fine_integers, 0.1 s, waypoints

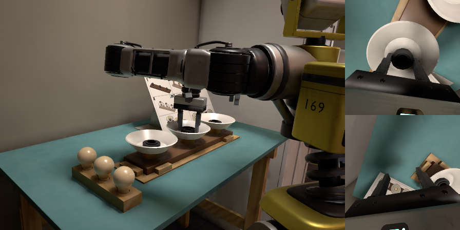R 598 -166 141, 0 0 -100, -97 25 0, 70. L 394 149 84, 0 0 -100, 66 75 0, 54. Base. Camera -433 510 367, 91 -33 -25, -32 -94 6
59785,-16572,14123,19271,-24795,6,7029,39357,14898,8357,-11155,-29345,30,5437,0,0,0

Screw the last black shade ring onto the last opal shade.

59826,-16575,14094,19492,-24635,-10,7029,39394,14806,8167,-23302,-21035,13,4519,67,1,-9
